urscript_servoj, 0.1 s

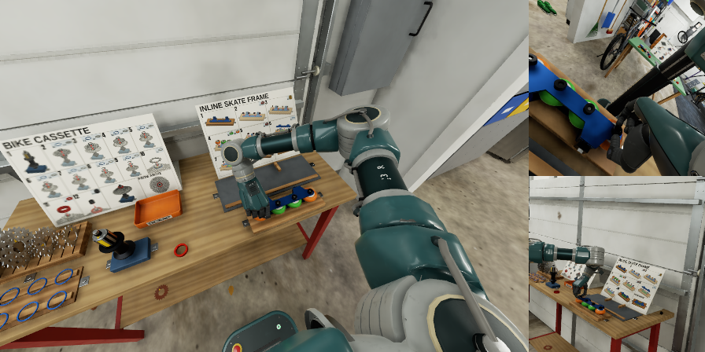R joints 91 37 -110 95 117 -95 -132, 422 -139 49, 0 -1 -100, -99 -12 0, 6, tips 17 31 106, 19 62 107, 6 43 72, -10 40 64, -21 39 58. Torso joints 708. Base. Head -23 48. Camera 127 -33 577, 62 -26 -74, -39 -92 0
servoj([1.5802, 0.6418, -1.9201, 1.6505, 2.0343, -1.6598, -2.3086])
rq_move(238)
set_thumb([0.017, 0.031, 0.106])
set_index([0.019, 0.062, 0.107])
set_middle([0.006, 0.043, 0.072])
set_ring([-0.010, 0.040, 0.064])
set_little([-0.021, 0.039, 0.058])
set_torso([0.708])
set_base([0.000, 0.000, 0.0000])
set_head([-0.3956, 0.8349])

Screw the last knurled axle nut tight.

servoj([1.5805, 0.7576, -1.9109, 1.6603, 2.1546, -1.4753, -1.9991])
rq_move(255)
set_thumb([0.019, 0.042, 0.101])
set_index([0.020, 0.051, 0.102])
set_middle([0.006, 0.043, 0.069])
set_ring([-0.010, 0.040, 0.061])
set_little([-0.020, 0.039, 0.055])
set_torso([0.705])
set_base([0.000, 0.000, 0.0005])
set_head([-0.3935, 0.8347])
